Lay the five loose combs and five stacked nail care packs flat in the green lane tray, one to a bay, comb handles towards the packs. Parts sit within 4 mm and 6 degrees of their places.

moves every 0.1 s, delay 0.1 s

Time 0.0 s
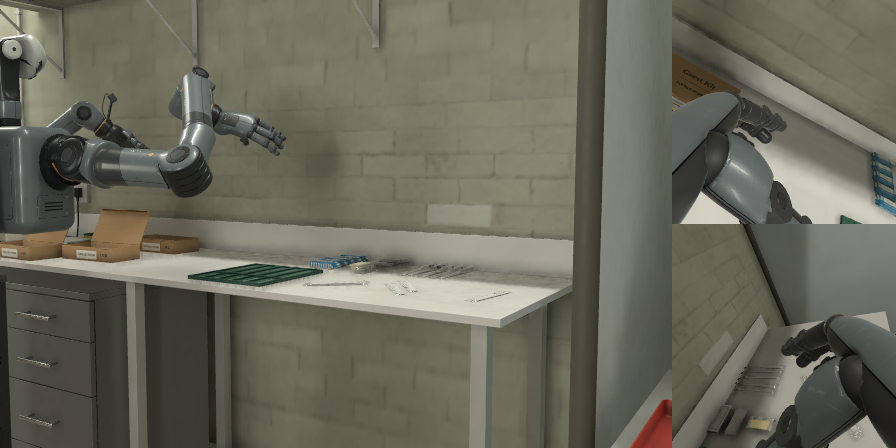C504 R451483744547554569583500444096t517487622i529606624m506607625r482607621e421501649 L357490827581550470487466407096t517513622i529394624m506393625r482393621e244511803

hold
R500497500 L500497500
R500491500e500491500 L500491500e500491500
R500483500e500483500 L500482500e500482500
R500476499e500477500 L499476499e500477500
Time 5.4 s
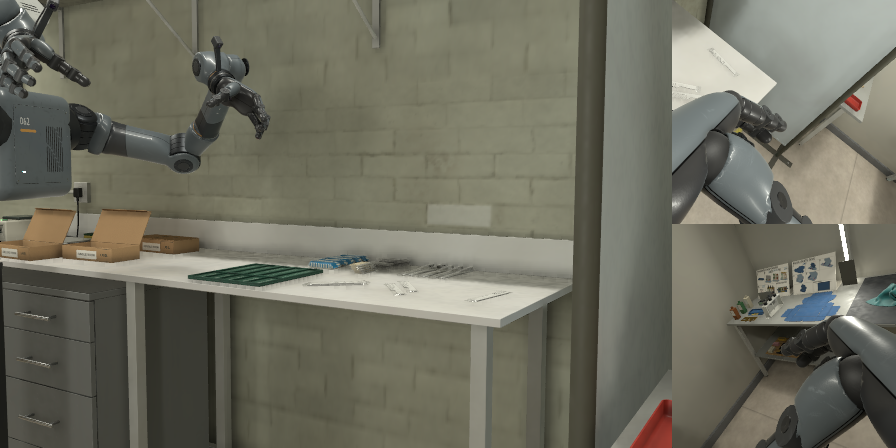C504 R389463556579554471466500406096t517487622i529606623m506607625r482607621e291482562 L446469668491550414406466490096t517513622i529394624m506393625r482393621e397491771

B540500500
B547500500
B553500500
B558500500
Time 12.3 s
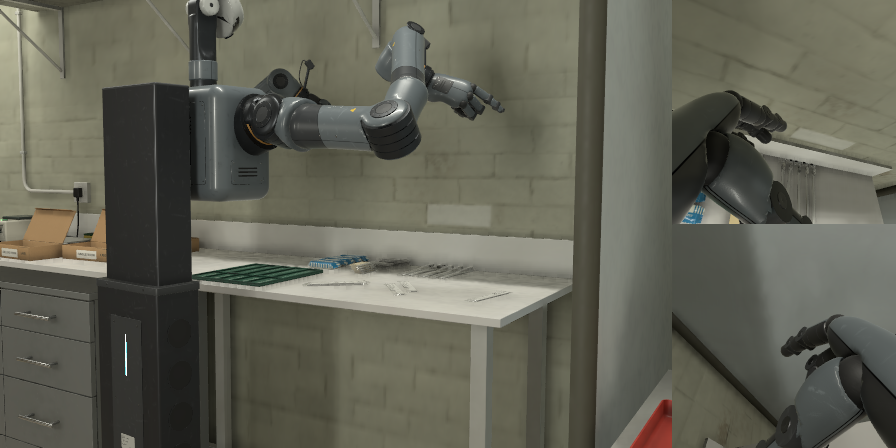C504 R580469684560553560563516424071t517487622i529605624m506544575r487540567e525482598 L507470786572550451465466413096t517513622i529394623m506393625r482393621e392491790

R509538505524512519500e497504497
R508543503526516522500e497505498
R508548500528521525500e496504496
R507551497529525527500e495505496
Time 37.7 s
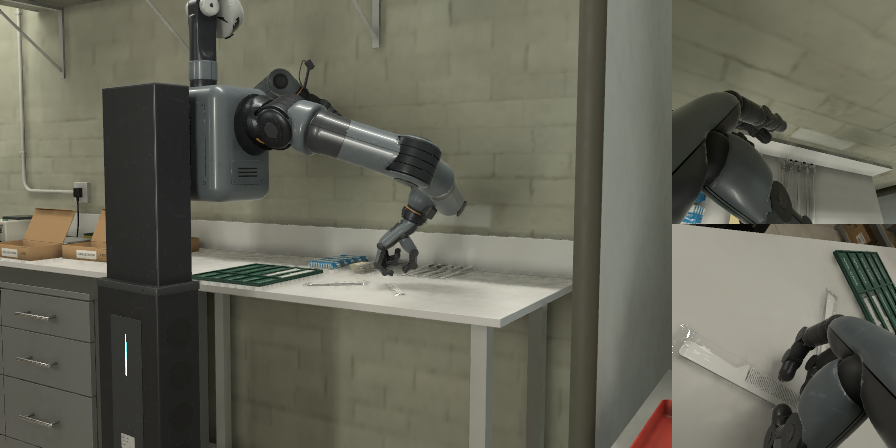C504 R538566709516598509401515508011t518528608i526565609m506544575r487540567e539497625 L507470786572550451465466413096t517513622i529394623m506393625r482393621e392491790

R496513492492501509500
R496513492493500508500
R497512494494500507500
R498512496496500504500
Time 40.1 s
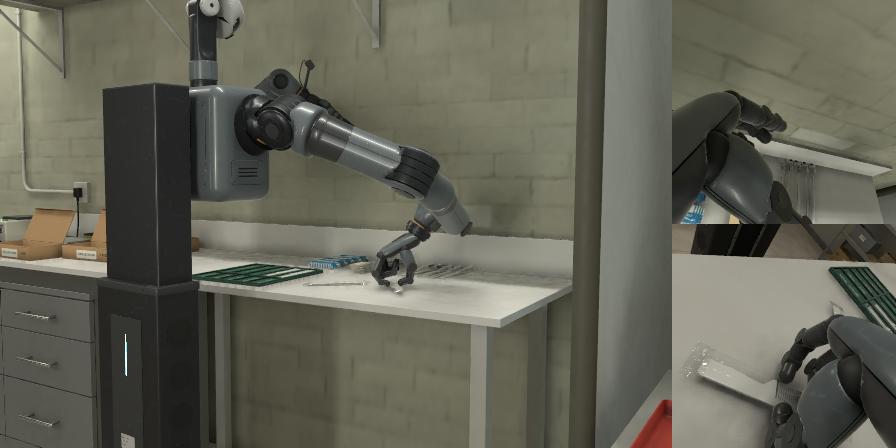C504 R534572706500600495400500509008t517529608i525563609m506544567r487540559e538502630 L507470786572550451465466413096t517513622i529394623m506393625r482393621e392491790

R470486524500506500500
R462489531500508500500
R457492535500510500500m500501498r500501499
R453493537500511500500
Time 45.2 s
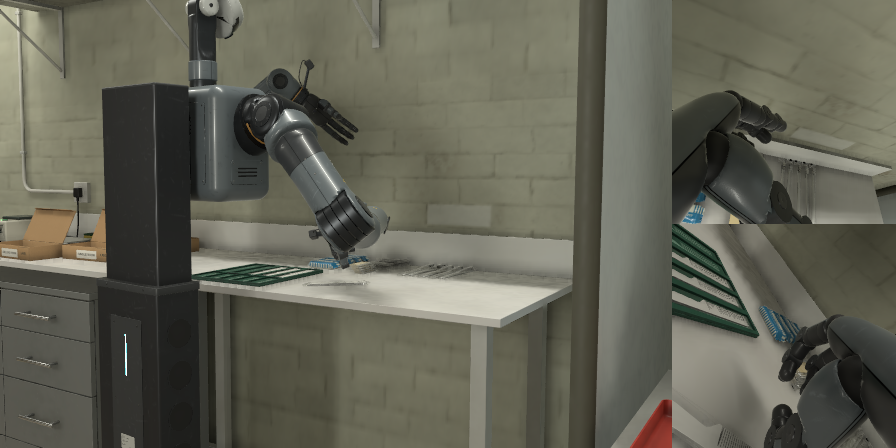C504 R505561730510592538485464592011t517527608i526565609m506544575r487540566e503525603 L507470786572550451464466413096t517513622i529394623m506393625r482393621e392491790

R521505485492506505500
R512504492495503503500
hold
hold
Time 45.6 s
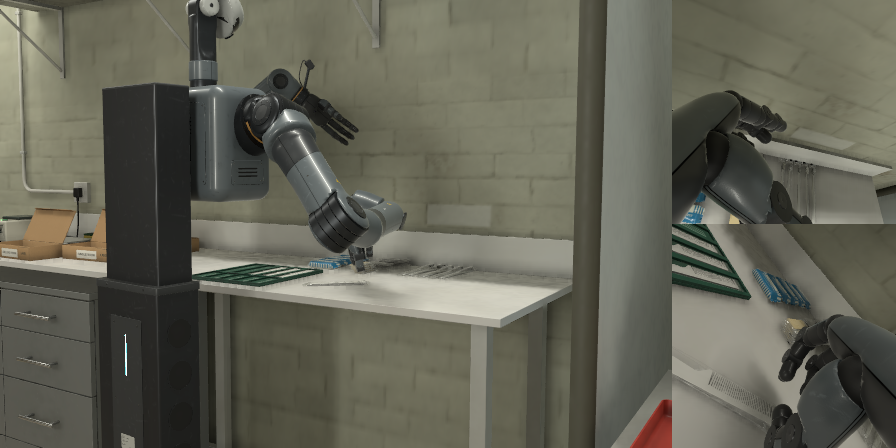C504 R514563723506597525496475597011t517527608i526565609m506544575r487540566e501525602 L507470786572550451465466413096t517513622i529394623m506393625r482393621e392491790

hold
R496502500498500501500
R492505500496500501500
R489508501494501502500e493511509
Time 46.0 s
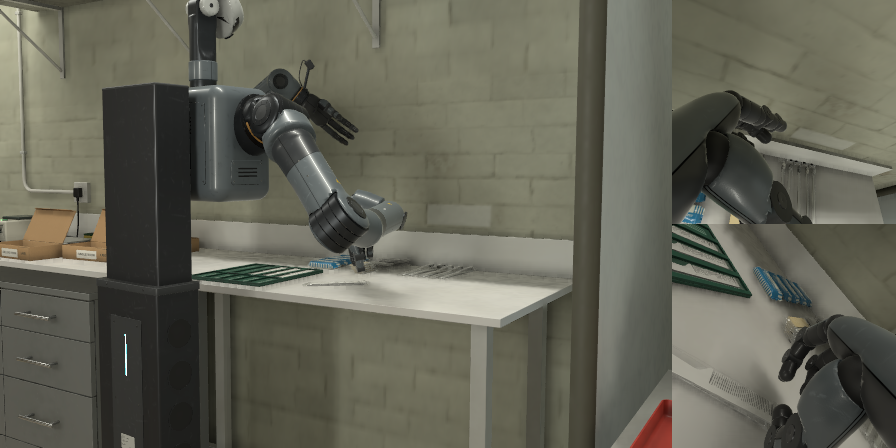C504 R513564723505597524496476597011t517527608i526565609m506544575r487540566e501526602 L507470786572550451465466413096t517513622i529394623m506393625r482393621e392491790

R486509502492501503500e487518514
R483509503490500504500e486520519
R482510503489500504500e489519521
R484512502489500504500e494514518
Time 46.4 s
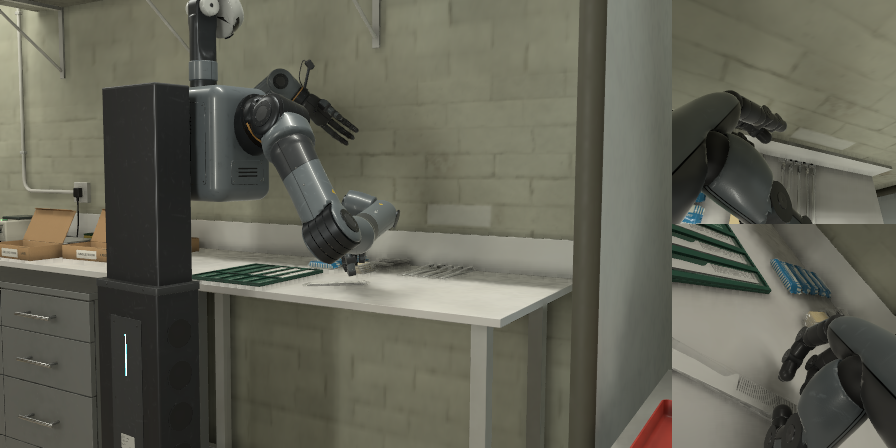C504 R508568723501599513498487599011t517527608i526565609m506544575r487540566e497532607 L507470786572550451465466413096t517513622i529394623m506393625r482393621e392491790

R487512501491501504500e500509514
R491512501494500502500
R496510500497500501500
R498506500
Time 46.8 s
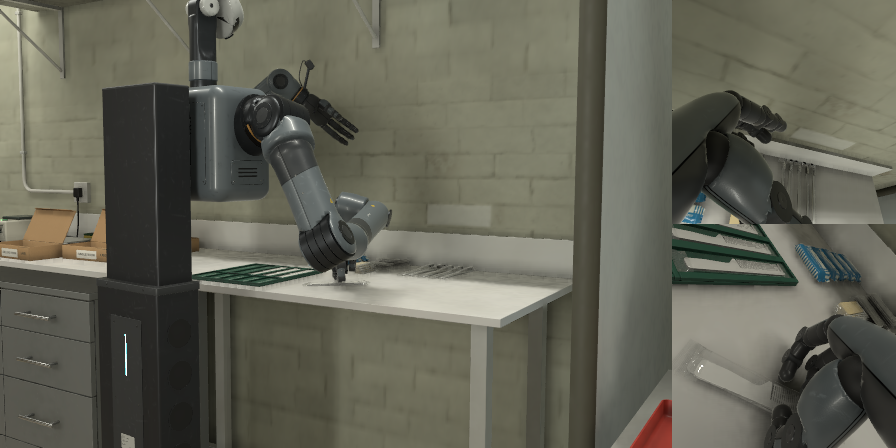C504 R502573723496600500498500600011t517527608i526565609m506544575r487540566e496536614 L507470786572550451465466413096t517513622i529394623m506393625r482393621e392491791

hold
Rt500500501
hold
Rt500502501i500498501
R501502500t500504501i500496501
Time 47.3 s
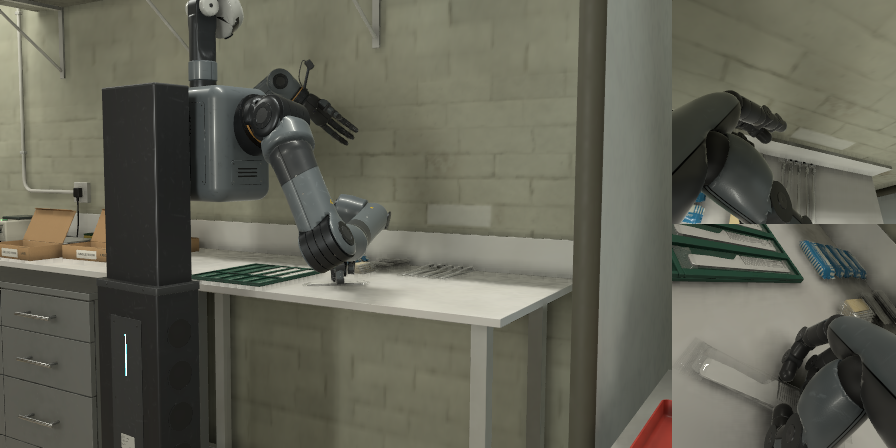C504 R501574723496600499499501600010t517528607i526565608m506544575r487540566e496537614 L507470786572550451465466413096t517513622i529394623m506393625r482393621e392491790

hold
R501502500t500499500i500495500
Rt500501499i500498499
Rt501504498i500496497m500500498r500500498
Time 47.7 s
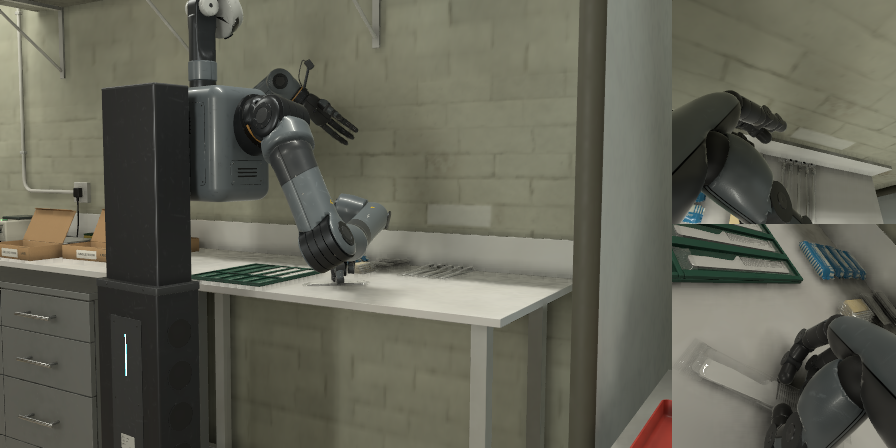C504 R501574723496600499499501600009t517528608i525562609m506544575r487540566e496537614 L507470786572550451464466413096t517513622i529394623m506393625r482393621e392491790

Rt501508497i500494496m500500497r500500497
hold
Rt501508498m500500497r500500497
Rm500500497r500500497
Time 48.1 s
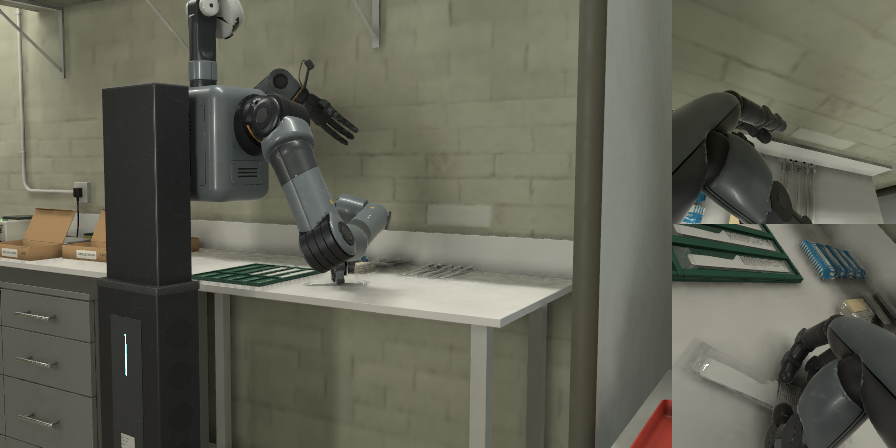C504 R501574723496600499499501600009t517528607i525563609m506544572r487540564e496537614 L507470786572550451465466413096t517513622i529394623m506393625r482393621e392491790

Rm500500497
Rm500500497r500500497
R500501500
R500497500m500500497r500501497e496501500
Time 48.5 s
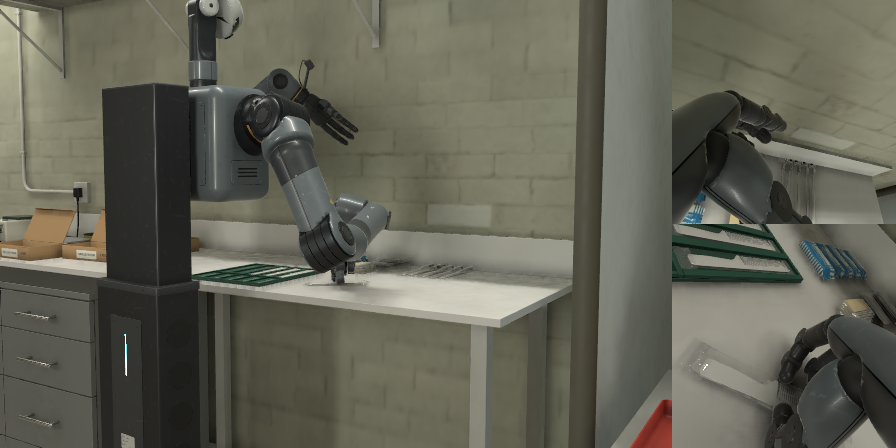C504 R501574723496600499499501600009t517528607i525563609m506544568r487540560e496537614 L507470786572550451465466413096t517513622i529394623m506393625r482393621e392491790

R499492501e493504503
R494486505500498500500m500500497r500501498e492507509
R487483511500495500500e498508516
R477483521500491499500
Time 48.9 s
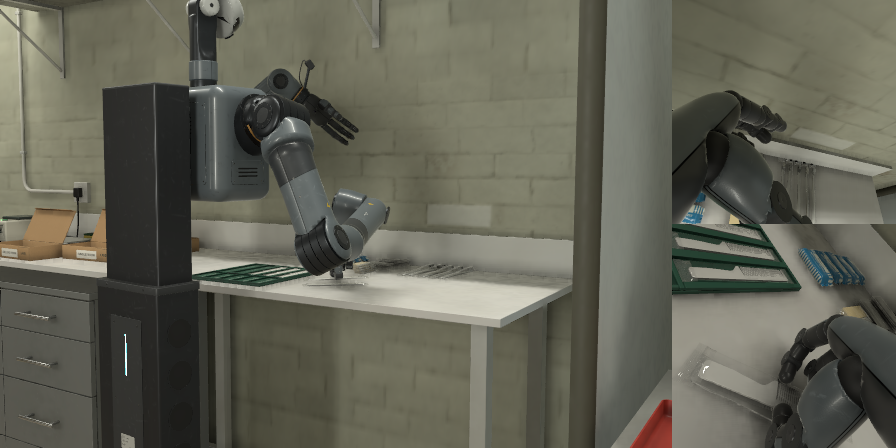C504 R500570725495600499497501600009t517529608i525563609m506544565r487541557e493538616 L507470786572550451465466413096t517513622i529394623m506393625r482393621e392491790

R468487530500488500500m500501498r500501499
R461490536500485500500
R456492539500482500500
R455495540500481500500
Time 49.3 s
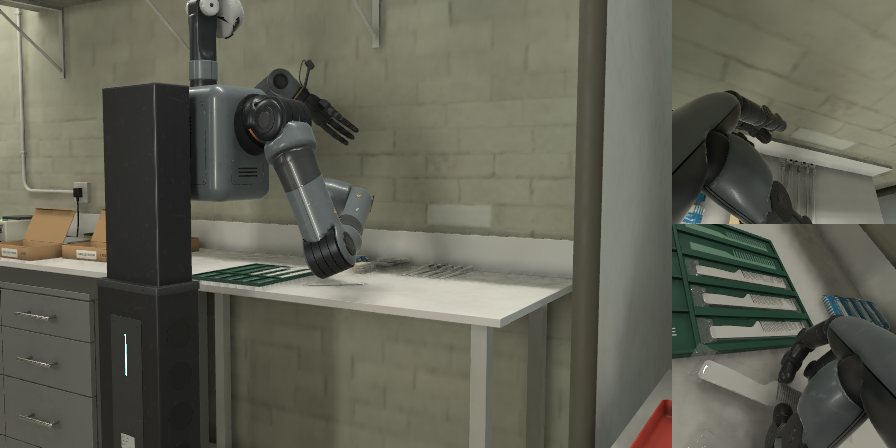C504 R485565738496600498477501597009t517529608i525563609m506545563r486542556e497542630 L507470786572550451465466413096t517513622i529394623m506393625r482393621e392491790

R455497540500480500500
R454499540500480500500
R454501540500480500500e499495554
R455502539501481501500e508487554
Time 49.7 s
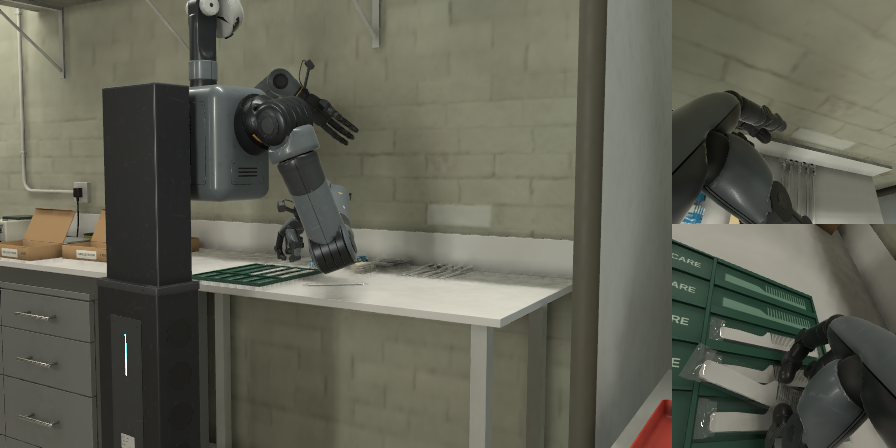C504 R466564755498600496450502587009t517529608i525563609m506545563r486542556e498543654 L507470786572550451465466413096t517513622i529394623m506393625r482393621e392491790

R457503538501483501500e513480553
R464506533501486501500e503482546
R470507527501490501500
R477507520501493501500
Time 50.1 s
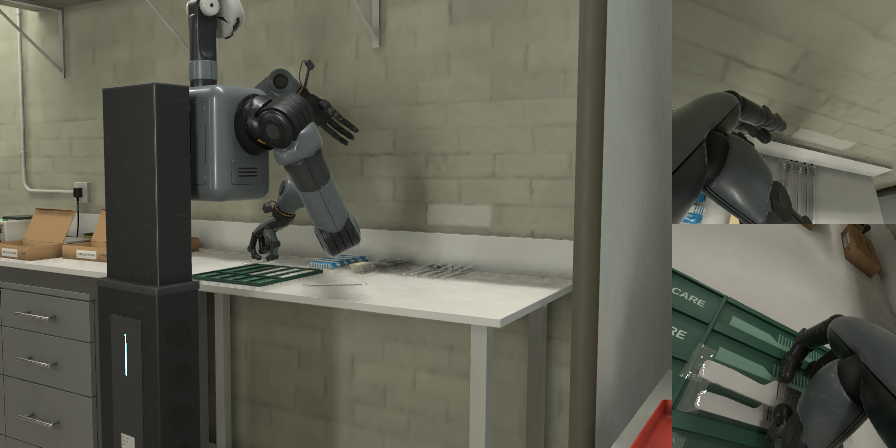C504 R447566772498600496430502571009t517529608i525563609m506545563r486542556e499536680 L507470786572550451465466413096t517513622i529394623m506393625r482393621e392491790

R484506514501496500500
R492504507
R498501502500500501500
R500500500500500501500
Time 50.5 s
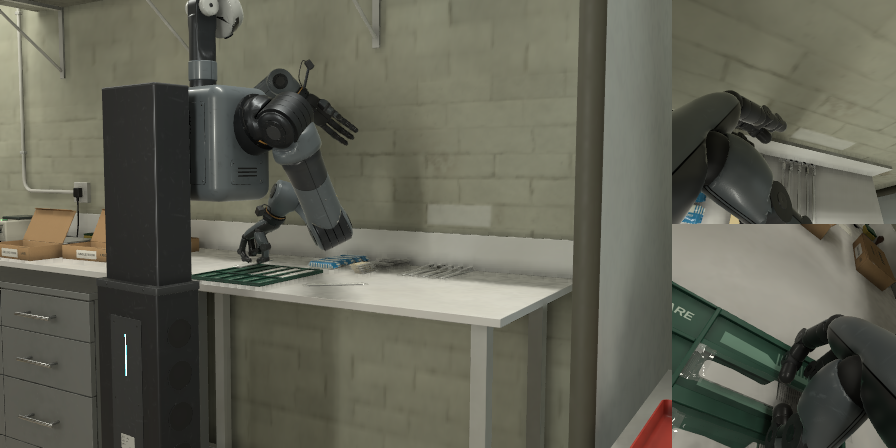C504 R443568776499600496427502568009t517529608i525563609m506545563r486542556e496534684 L507470786572550451465466413096t517513622i529394623m506393625r482393621e392491790

hold
R500501500
R501504501
R501508502
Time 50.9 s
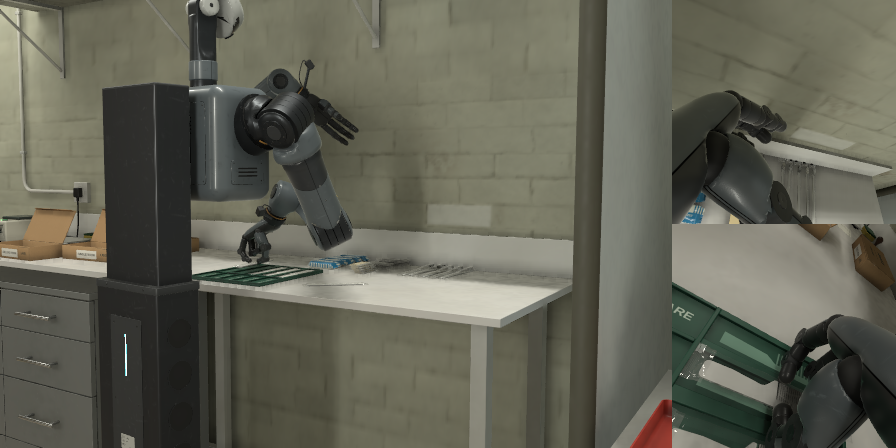C504 R443568776498600496427501568009t517529608i525563609m506545563r486542556e496534684 L507470786572550451465466413096t517513622i529394623m506393625r482393621e392491790

R501509501
R500508500500501500500
R500506500
R500502500
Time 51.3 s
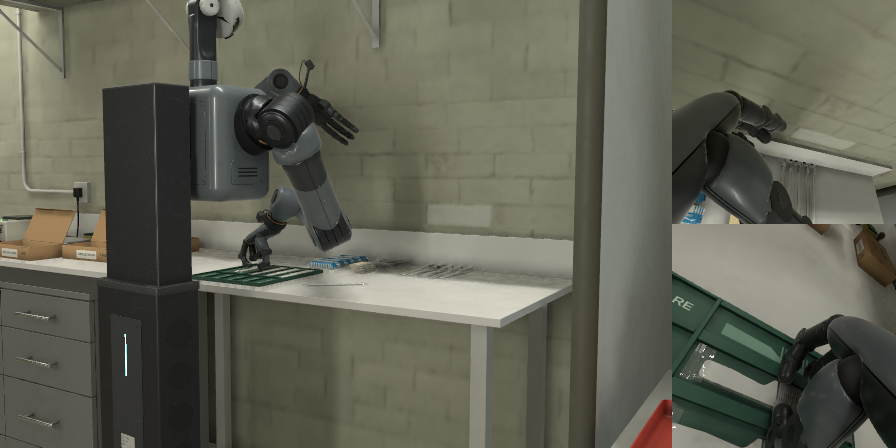C504 R443572776498600496428501569009t517529608i525563609m506545563r486542556e496535684 L507470786572550451465466413096t517513622i529394623m506393625r482393621e392491790

hold
hold
Rt501506497i499495498
Rt500502499i500498499
R500499500t500499500i500501500
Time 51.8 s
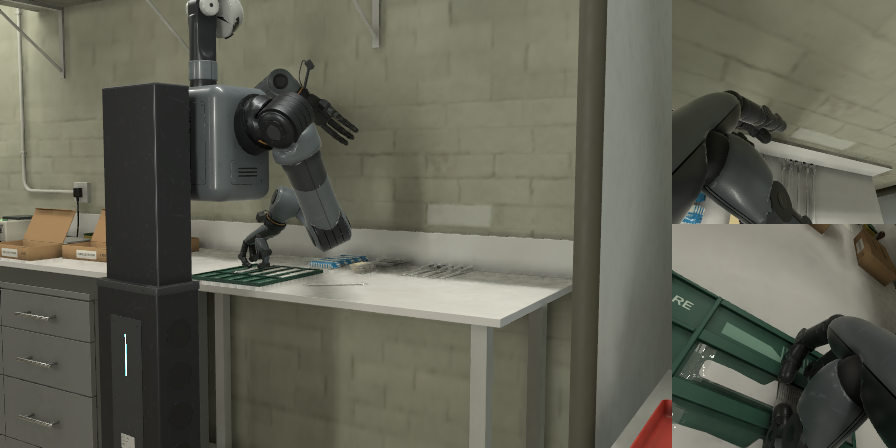C504 R443572776498600496428501569009t517529608i525563609m506545563r486542556e496535684 L507470786572550451465466413096t517513622i529394623m506393625r482393621e392491790

R500495500t500498500i500502500
R500491500
R503488497505501501500t500499500m500499504r500499503e510500494
R507487494510502502500i500501500m500500506r500499505e519502483
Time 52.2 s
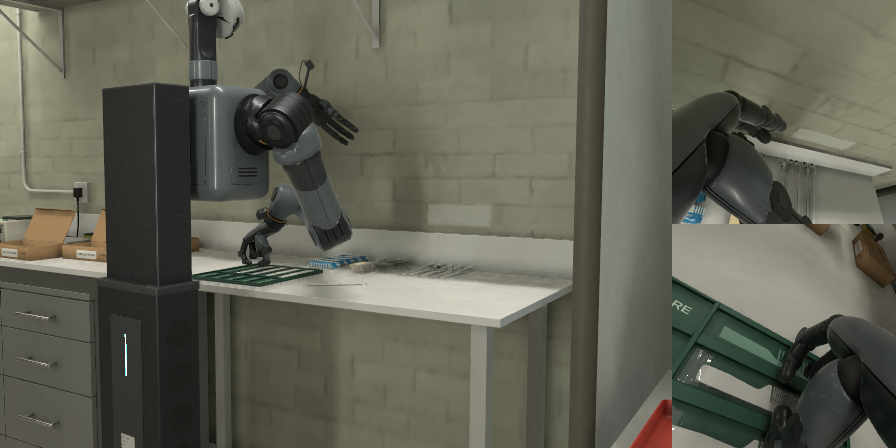C504 R443569776498600497428501569011t517527608i526564609m506545563r486542556e496535684 L507470786572550451465466413096t517513622i529394623m506393625r482393621e392491790

R514489489515503503500m500500506r500500506e519508468
R519490486519504504500m500500506r500499506e509516452
R523492481522506504500m500500505r500499505e503518440
R527493478524507504500m500499505r500499504
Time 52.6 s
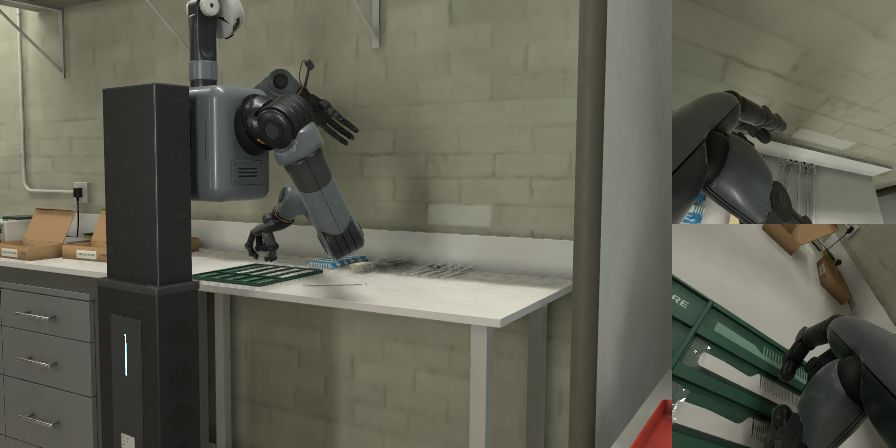C504 R450564772494598521432480571011t517527608i526565609m506544571r487541564e502538671 L507470786572550451464466413096t517513622i529394623m506393625r482393621e392491790

R531495475524508504500
R536496472522511504500
R543497468518514504500
R548498465514515504500e505483435
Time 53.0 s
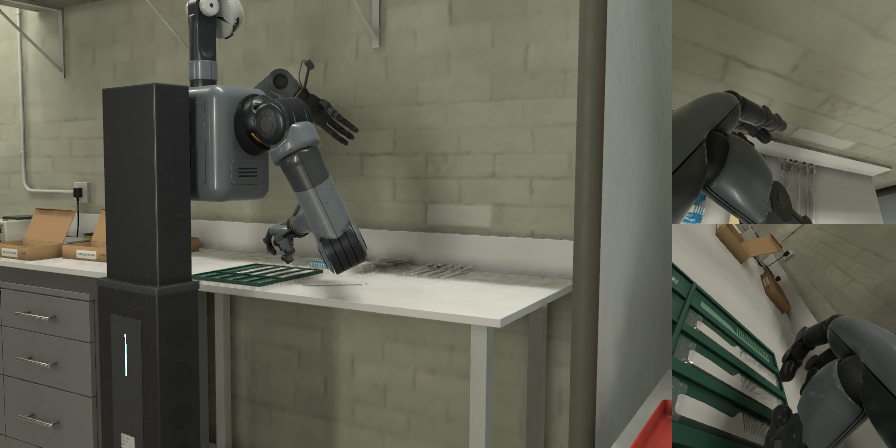C504 R464561762494585553444454569011t517527608i526565609m506543575r487541566e503542642 L507470786572550451464466413096t517513622i529394623m506393625r482393621e392491790

R550499463507517503500e502480443
R551500463500518502500e492483450
R550501464494518502500e481489459
R550502464489518502500e476492466
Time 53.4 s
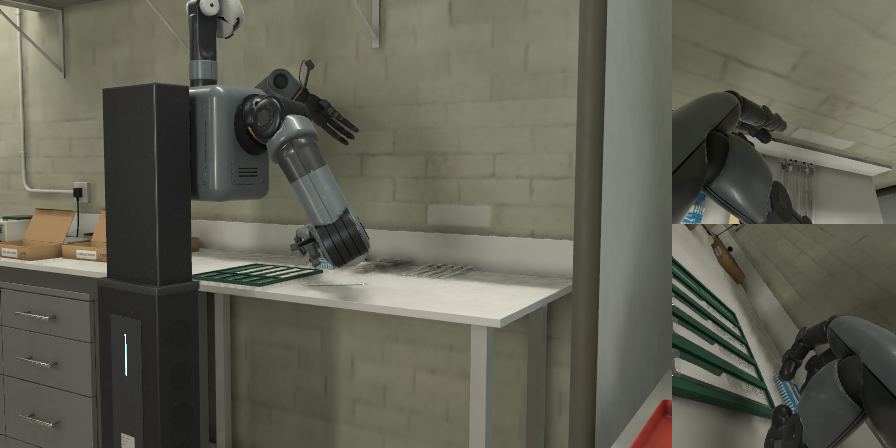C504 R485560746504581559464447576011t517527608i526565609m506543575r487541566e503534617 L507470786572550451464466413096t517513622i529394623m506393625r482393621e392491790

R550503464485517503500e479494476
R549504465483516505500e487495484
R545504469484513506500e496494490
R538504474486510506500e504493494
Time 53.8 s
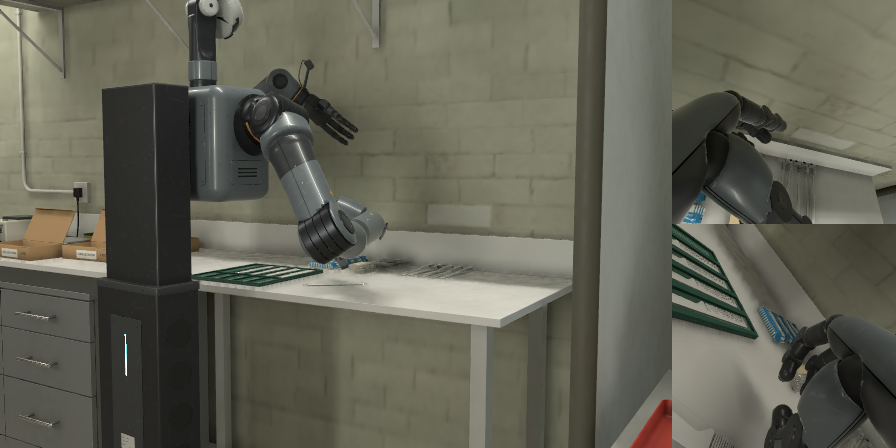C504 R505561731511592539486463592011t517527608i526565609m506543575r487541566e496531605 L507470786572550451464466413096t517513622i529394623m506393625r482393621e392491790

R530505479489507506500
R521504485493505505500
R511502493
hold
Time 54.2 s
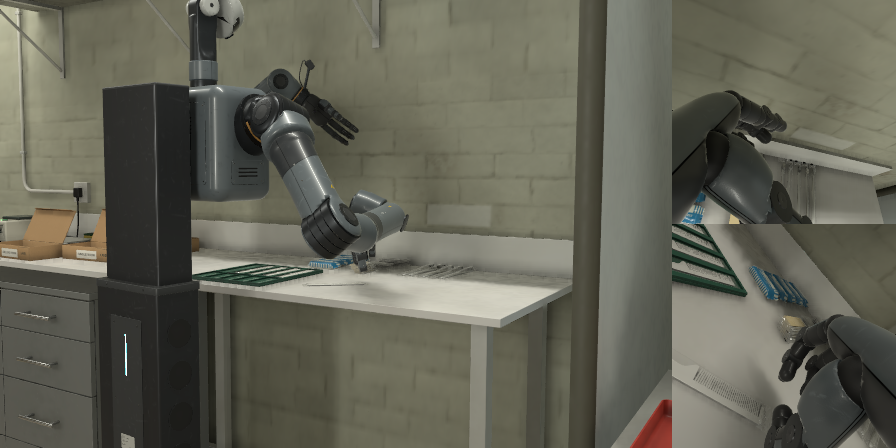C504 R516563723506597525497475597011t517527608i526565609m506543575r487541566e497528603 L507470786572550451465466413096t517513622i529394623m506393625r482393621e392491790

R500500500
hold
R499501500
R495503500498500501500
R491505500496501502500
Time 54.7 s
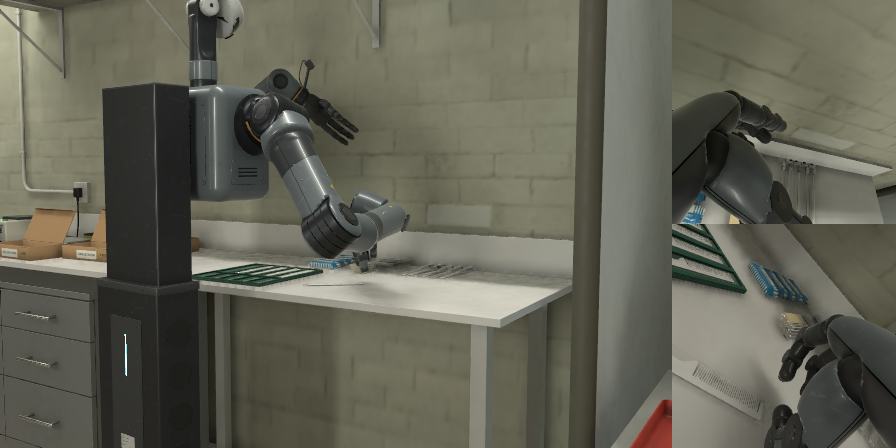C504 R516564723506597524497476597011t517527608i526565609m506543575r487541566e497528603 L507470786572550451465466413096t517513622i529394623m506393625r482393621e392491790

R486507501494501502500
R482509501492501503500
R478510502490501504500e494513514
R477511502489502505500e487518518
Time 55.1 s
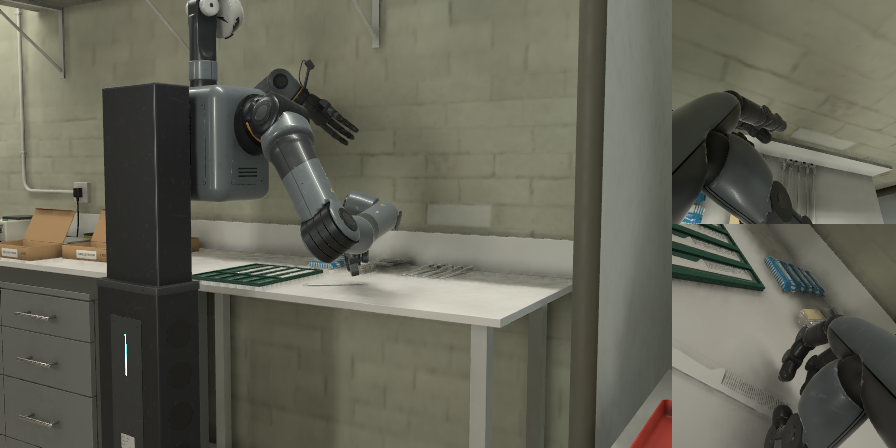C504 R509567722502599515499485599011t517527608i526565609m506543575r487541566e497530605 L507470786572550451465466413096t517513622i529394623m506393625r482393621e392491790

R479512501489502505500e482519519
R482512501491501504500e482516517
R488511501494501502500e487510510
R494510500
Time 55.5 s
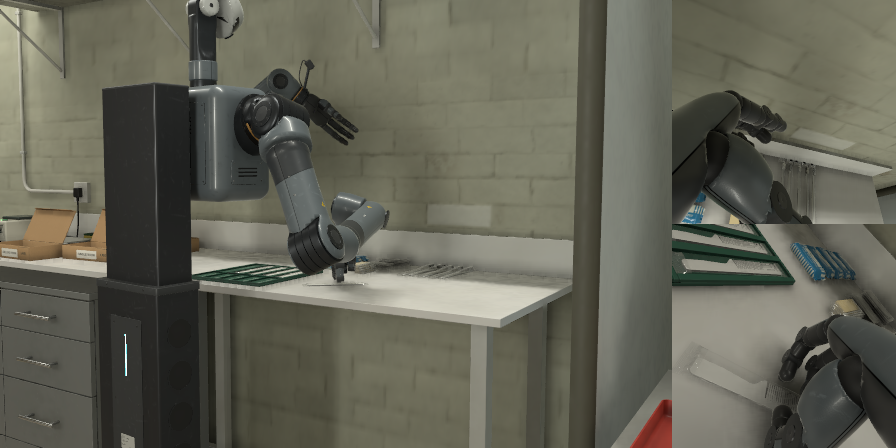C504 R501573723496600501502499600011t517527608i526565609m506543575r487541566e490538613 L507470786572550451465466413096t517513622i529394623m506393625r482393621e392491790

R498507499
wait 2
Rt500500501
Rt501502501i500498501
Rt500504501i499496501
hold
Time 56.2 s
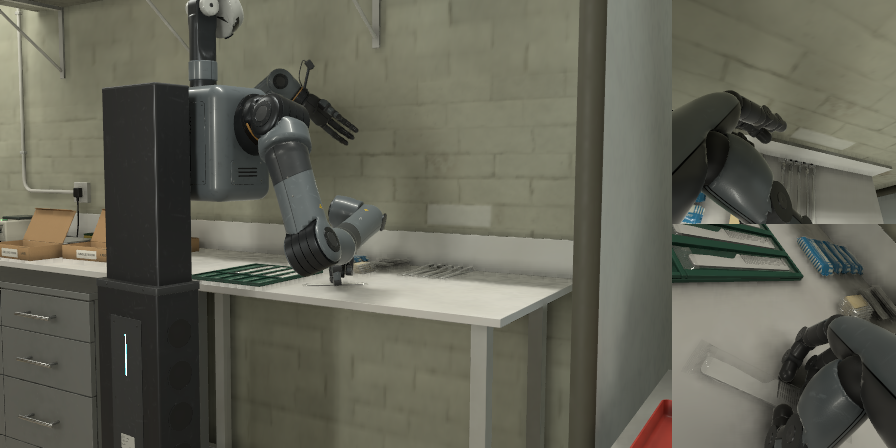C504 R500574722496600500503500600009t517528607i526564609m506543575r487541566e488539614 L507470786572550451465466413096t517513622i529394623m506393625r482393621e392491790

Rt500501500
Ri500497498
Rt501504498i500495497m500500497r500500497
Rt501507497i499493496
Rm500500497r500500497
Rt501508497i499492496m500500497r500500497
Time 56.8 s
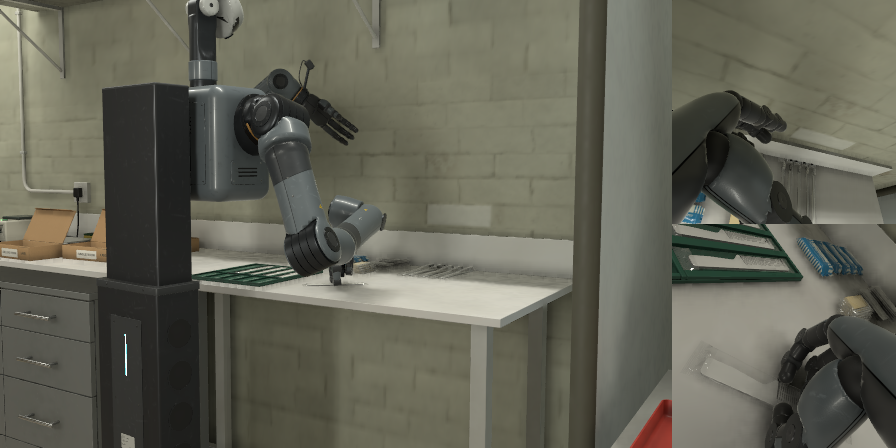C504 R500574723496600500503500600008t517529607i525563609m506544572r487541564e488539614 L507470786572550451465466413096t517513622i529394623m506393625r482393621e392491790

Rm500500497r500500497
R501501500
R501497500m500500497r500500497
R500492500500499500500
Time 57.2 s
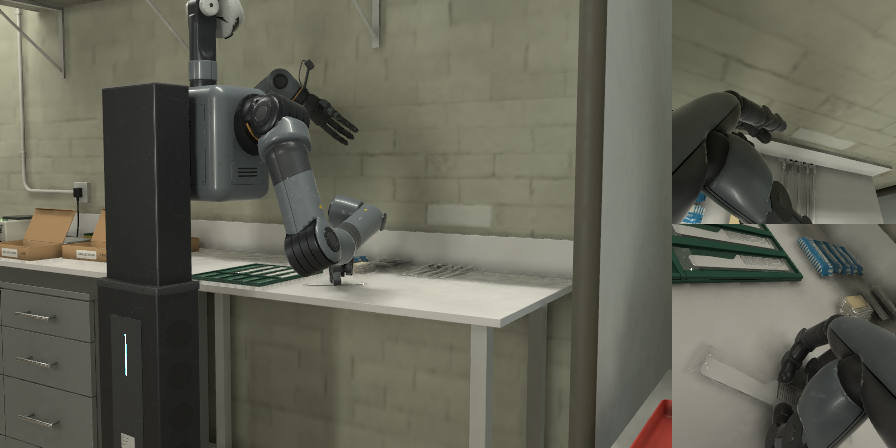C504 R500574723496600500503501600008t517529607i525563609m506544569r487541561e488539614 L507470786572550451465466413096t517513622i529394623m506393625r482393621e392491790

R495486505500498500500
R488483511500496500500m500500497r500501498
R477484521500493500500
R468487529500489500500
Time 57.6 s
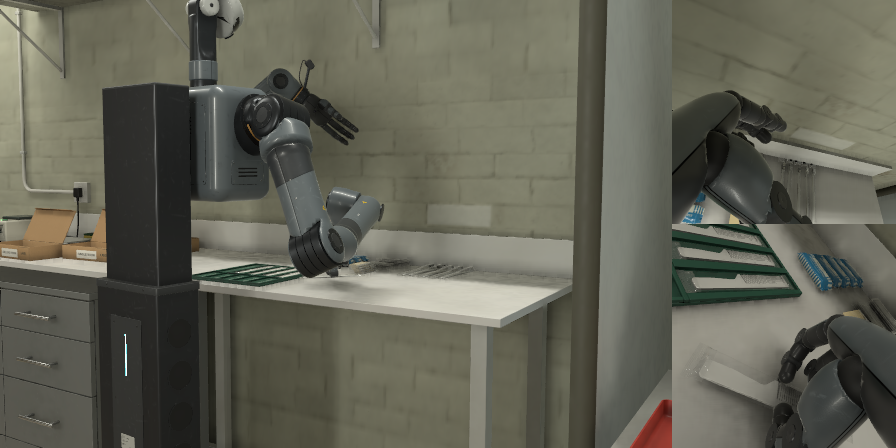C504 R497569726496600499499501600008t517529608i525563609m506544566r487541558e490540616 L507470786572550451465466413096t517513622i529394623m506393625r482393621e392491790

R461490535500486500500m500501498r500501499
R457492539500485500500
R456494540500483500500
R456495539500482500500
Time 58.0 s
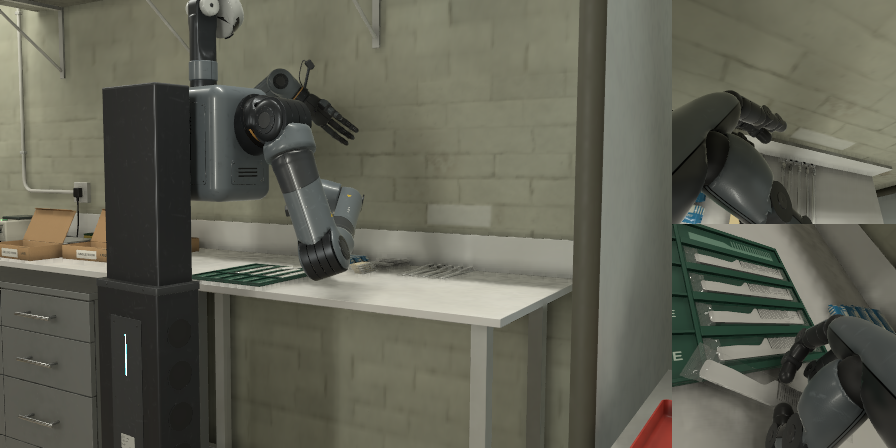C504 R477565743497600498475501597009t517529608i525563609m506545563r486542557e494545639 L507470786572550451465466413096t517513622i529394623m506393625r482393621e392491790

R455497539500482500500
R455498539500482501500e504496553
R455500540501481501500e512488554
R456501540501482500500e516481556
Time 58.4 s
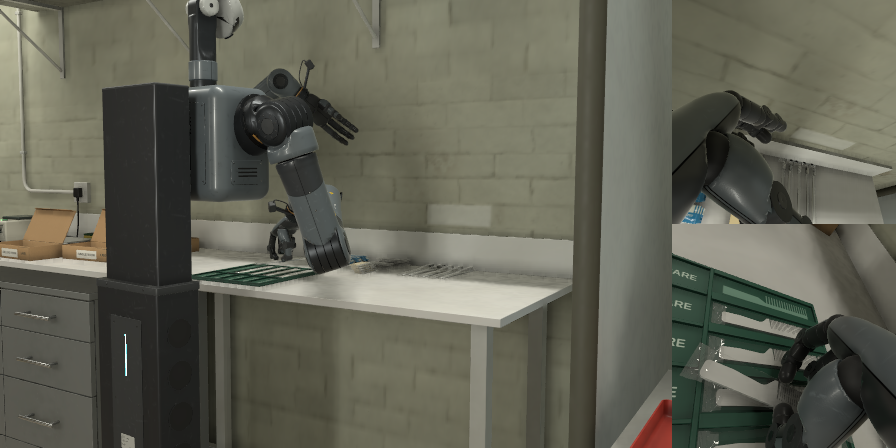C504 R458564760497600497449501586009t517529608i525563609m506545563r486542557e497543663 L507470786572550451465466413096t517513622i529394623m506393625r482393621e392491790

R458503538501484500500e504481553
R460504537501486501500
R463505532501488501500e485485540
R469505526501491501500e491483535
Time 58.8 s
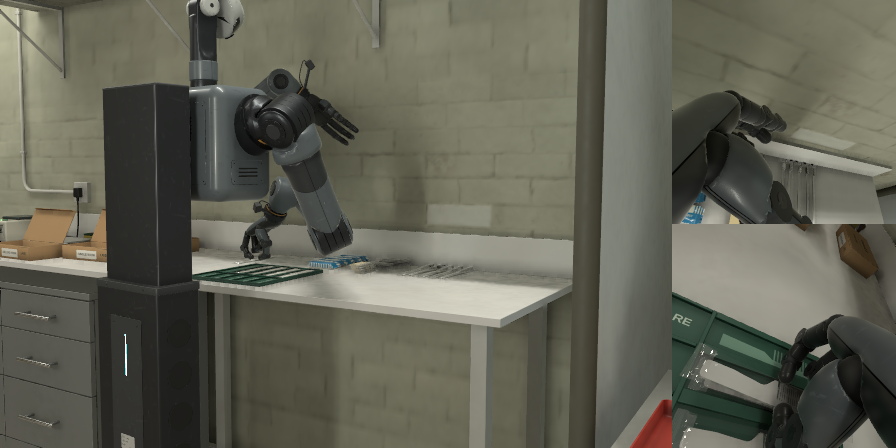C504 R442565774498600496433501574009t517529608i525563609m506545563r486542557e496537680 L507470786572550451465466413096t517513622i529394623m506393625r482393621e392491791

R478506520501494501500e494485525
R486506514501497501500e496489517
R493504507e499494508
R498501502500500501500e501499503
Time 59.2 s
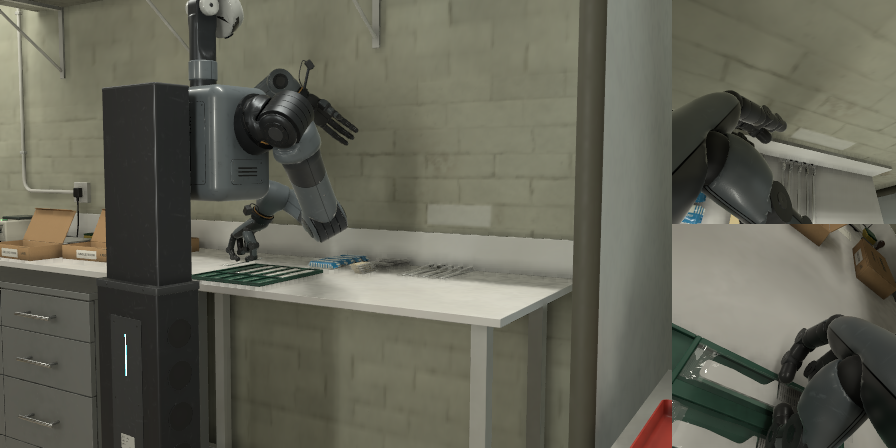C504 R433568782498600496427501568009t517529608i525563609m506545563r486542557e493530692 L507470786572550451465466413096t517513622i529394623m506393625r482393621e392491790

Re501501500
hold
R500500500
R500505501
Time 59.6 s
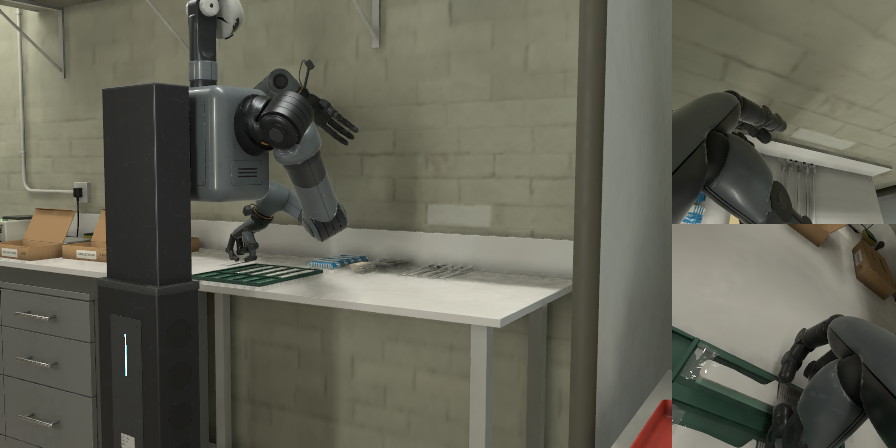C504 R433568782498600496427501568009t517529608i525563609m506545563r486542557e493530693 L507470786572550451465466413096t517513622i529394623m506393625r482393621e392491791

R499509501
R499510500
R500508500
R500505500
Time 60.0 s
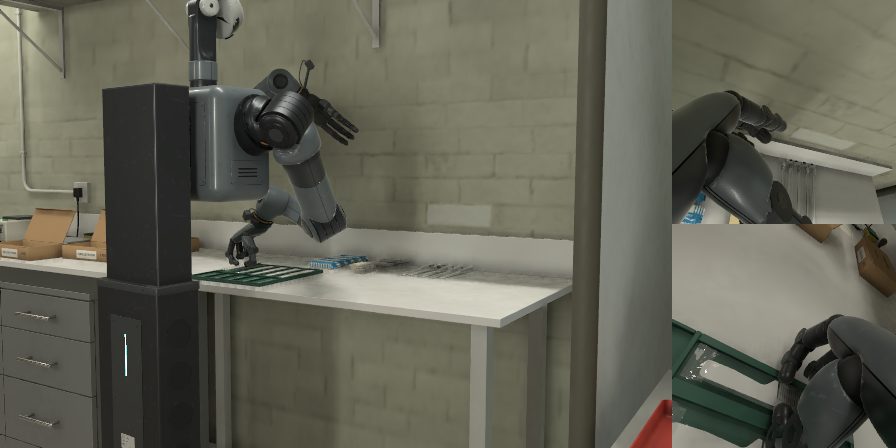C504 R433571783498600496427501568009t517529608i525563609m506545563r486542557e493530693 L507470786572550451465466413096t517513622i529394623m506393625r482393621e392491791

hold
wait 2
Rt502506498i500494498
R500501500t501502499i500498499
Rt500499500i500501500
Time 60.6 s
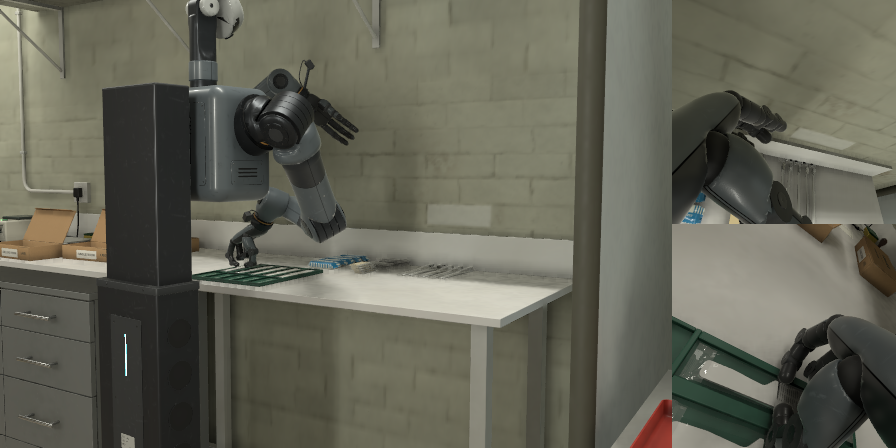C504 R433572783497600496427500568009t517529608i525563609m506545563r486542557e492530692 L507470786572550451465466413096t517513622i529394623m506393625r482393621e392491791

Ri500502500
Rt500498500i500503500
Rt500497500i501504500
Rt500493500i501508500m500500502r500499501
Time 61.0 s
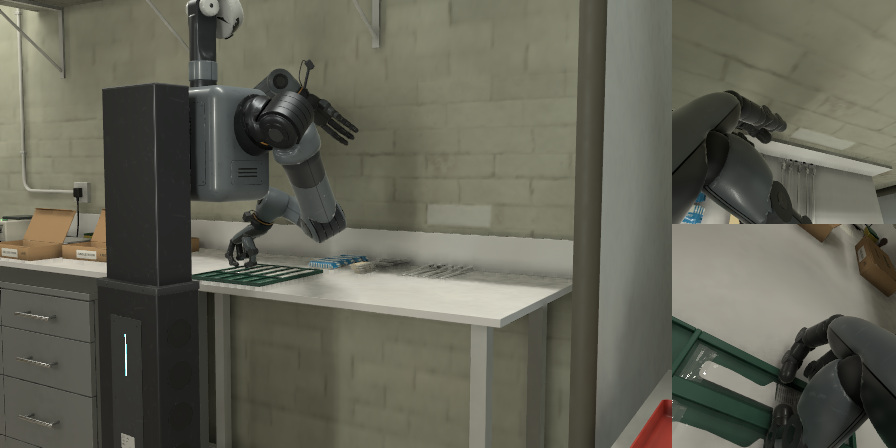C504 R433572783497600496427501568011t517528607i526564608m506545563r486542557e492530693 L507470786572550451465466413096t517513622i529394623m506393625r482393621e392491791

Rt500491502i501510501m500500506r500499505
Rt500490502i501510501m500498507r500498506
Rt501493500m500499507r500498506
R501500500i500502501m500500506r500499505
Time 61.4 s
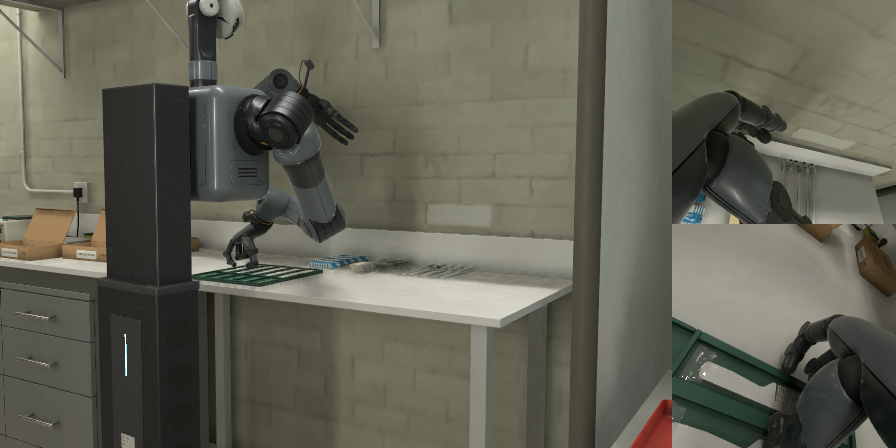C504 R433572783497600496427501568024t517519608i527575609m506543569r487541562e492530693 L507470786572550451465466413096t517513622i529394623m506393625r482393621e392491790

R501496500t500499500i500499500m500501505r500500504
R501492500501501500500t500503500i500498500m500500502
R503488500505500501500t500507499i500495498m500500498r500501499
R507487499510500502500t500509498i499493497r500500497
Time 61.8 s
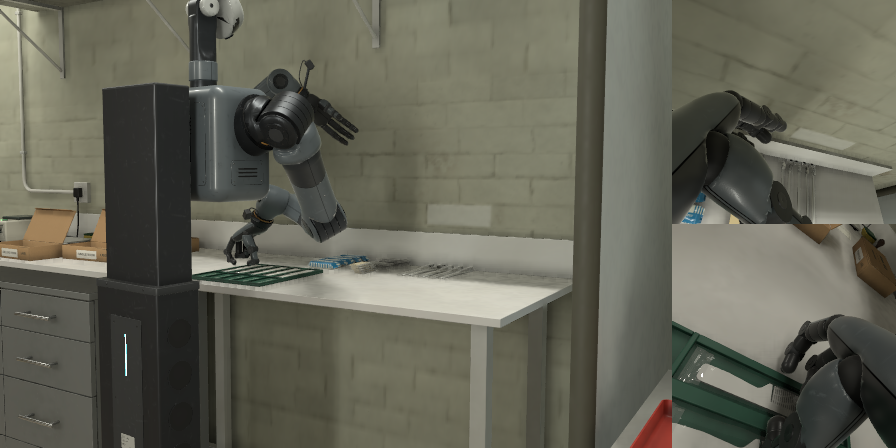C504 R433569783497600498427500569025t517518608i526574609m506544574r487540566e493530693 L507470786572550451465466413096t517513622i529394623m506393625r482393621e392491790

R514488498515500503500t500499500i500499500m500500501r500500501
R521489498519500503500t500501500i500498500m500500501r500500501
R527490499522500503500t500497501i500503502m500500502r500500502
R530491499524500503500m500500501r500500501e519510461
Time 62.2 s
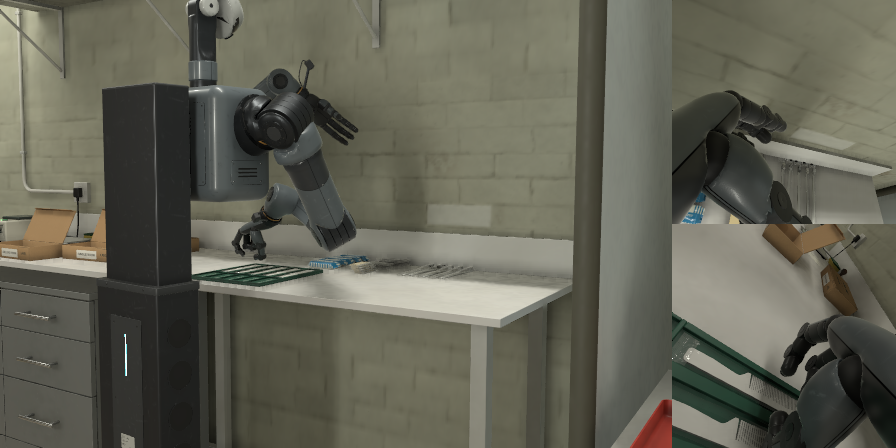C504 R440564783493597522428480566019t517521607i526570608m506544574r487540566e498534683 L507470786572550451464466413096t517513622i529394623m506393625r482393621e392491790

R534492499525500502500e518507460
R539493499525500501500
R549493499523501498500
R557494500519502495500
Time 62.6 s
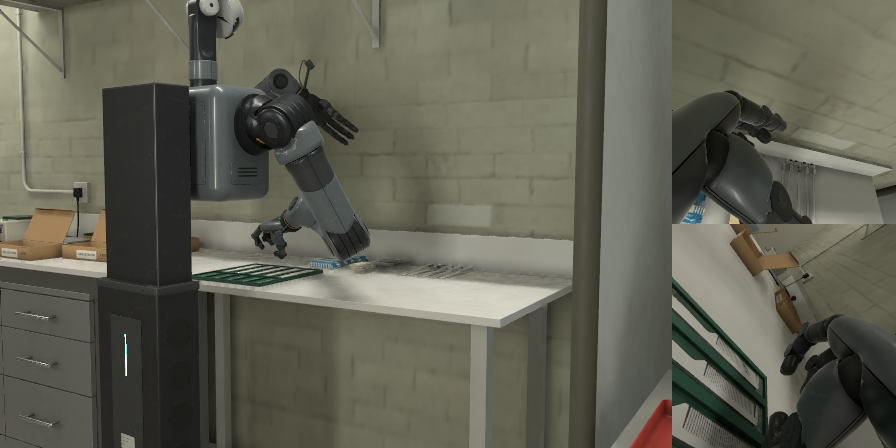C504 R456560784492583555428457555021t517520607i526572609m506544575r487540567e505538667 L507470786572550451464466413096t517513622i529394623m506393625r482393621e392491790

R560495500511503493500e521491481
R562495501503504492500e526485490
R562495502495504491500
R561497502487503492500
